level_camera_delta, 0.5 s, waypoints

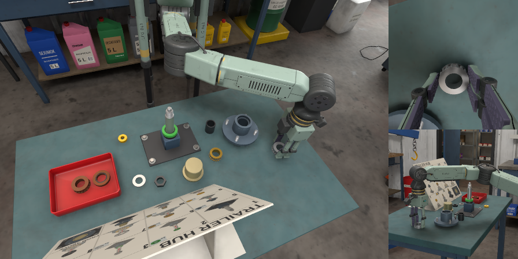R 325 620 393, 0 100 -1, 12 -1 -99, 45. Base. Camera 642, 6 81 58, 100 -7 0

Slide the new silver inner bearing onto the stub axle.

R413394503500500500490 B500500500
